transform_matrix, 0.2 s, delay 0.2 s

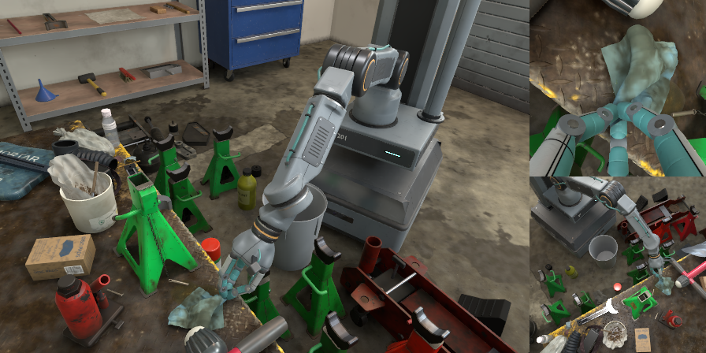R 834 -17 308, 54 -21 -82, -10 -98 18, 0, tips 0 -6 148, 7 2 149, -8 6 149. Camera 1205 296 980, -68 -43 -60, -56 83 4
matrix: 0.835 -0.100 0.541 0.834 0.016 -0.979 -0.205 -0.017 0.550 0.180 -0.816 0.308; gripper: 0.000; thumb: 0.000 -0.006 0.148; index: 0.007 0.002 0.149; middle: -0.008 0.006 0.149

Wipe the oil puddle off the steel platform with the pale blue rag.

matrix: 0.819 -0.105 0.564 0.849 0.022 -0.977 -0.214 -0.032 0.573 0.188 -0.797 0.308; gripper: 0.001; thumb: 0.000 0.006 0.142; index: -0.009 -0.005 0.140; middle: 0.008 -0.005 0.139
